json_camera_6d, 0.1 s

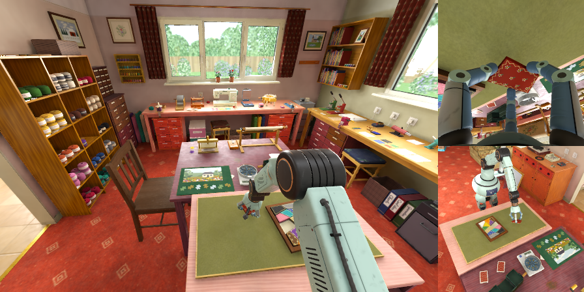R 160 331 858, -3 64 77, -50 -67 54, 56, tips 0 -34 146, 33 19 147, -30 18 146. Base. Head -6 30. Camera 794, 0 -87 -50
{"arm": {"position": [0.160, 0.331, 0.858], "rotation": [-0.864, 0.371, -0.341, -0.503, -0.672, 0.544], "gripper": 0.056, "thumb": [0.000, -0.034, 0.146], "index": [0.033, 0.019, 0.147], "middle": [-0.030, 0.018, 0.146]}, "base": [0.000, 0.000, 0.000], "head": [-0.102, 0.521]}

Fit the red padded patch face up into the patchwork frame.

{"arm": {"position": [0.178, 0.332, 0.852], "rotation": [-0.937, 0.263, -0.230, -0.349, -0.723, 0.596], "gripper": 0.041, "thumb": [0.000, -0.030, 0.145], "index": [0.029, 0.017, 0.146], "middle": [-0.025, 0.015, 0.145]}, "base": [0.000, 0.000, 0.000], "head": [-0.102, 0.521]}
